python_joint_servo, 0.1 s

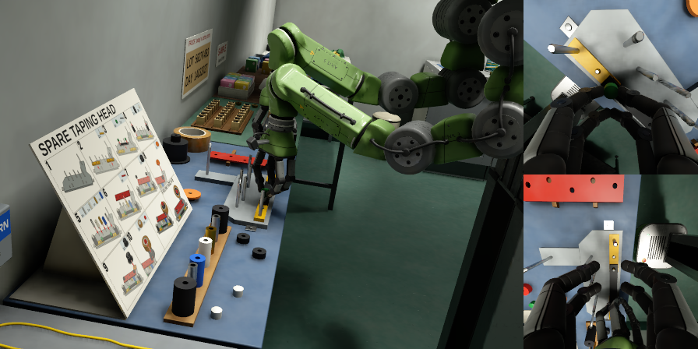R joints -12 -14 80 49 117 151 -53, 493 -111 129, 0 0 -100, -100 -4 0, 29, tips 18 -23 147, 18 22 146, -18 23 146, -18 -23 146. L joints -24 -9 59 59 127 139 -75, 472 25 55, 0 0 -100, 71 -71 0, 15, tips 18 16 146, 18 -16 146, -18 -5 145, -18 5 145. Torso joints 764. Base. Camera 417 1182 525, 7 -93 -35, -98 -12 13
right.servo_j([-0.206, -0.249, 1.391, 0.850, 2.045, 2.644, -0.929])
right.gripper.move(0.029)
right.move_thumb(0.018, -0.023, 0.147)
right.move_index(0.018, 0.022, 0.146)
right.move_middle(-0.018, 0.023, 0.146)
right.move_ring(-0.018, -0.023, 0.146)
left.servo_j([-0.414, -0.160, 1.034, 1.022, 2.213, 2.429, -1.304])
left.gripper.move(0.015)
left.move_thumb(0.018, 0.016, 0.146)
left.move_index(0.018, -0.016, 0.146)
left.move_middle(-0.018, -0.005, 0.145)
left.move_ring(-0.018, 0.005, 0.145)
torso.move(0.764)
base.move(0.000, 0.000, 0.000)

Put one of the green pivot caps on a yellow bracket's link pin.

left.servo_j([-0.408, -0.154, 1.032, 1.015, 2.222, 2.434, -1.310])
left.gripper.move(0.000)
left.move_thumb(0.018, 0.004, 0.142)
left.move_index(0.018, 0.001, 0.140)
left.move_middle(-0.018, 0.008, 0.138)
left.move_ring(-0.018, -0.008, 0.138)
